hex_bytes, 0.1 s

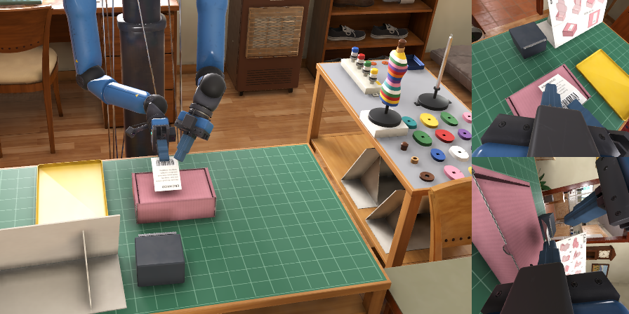R -144 1055 1494, 21 22 -95, 5 -97 -22, 0. L -96 1011 1447, -37 70 -61, -86 0 52, 0. Base. Camera 1190, 4 57 82, 100 -6 0

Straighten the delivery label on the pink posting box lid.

7FA7958117E47DE812FED7E08028C6800800800FFF800800800
